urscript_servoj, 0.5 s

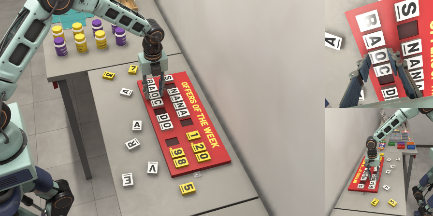R joints -27 47 -19 87 19 48 98, 577 134 43, 1 0 -100, 99 -13 1, 43. Torso joints 394. Base. Camera 208 -770 1007, 28 62 -73, 91 -41 0
servoj([-0.4719, 0.8247, -0.3391, 1.5234, 0.3256, 0.8410, 1.7168])
rq_move(176)
set_torso([0.394])
set_base([0.000, 0.000, 0.0000])

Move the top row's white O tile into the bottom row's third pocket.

servoj([-0.4716, 0.8259, -0.3386, 1.5239, 0.3260, 0.8392, 1.7165])
rq_move(151)
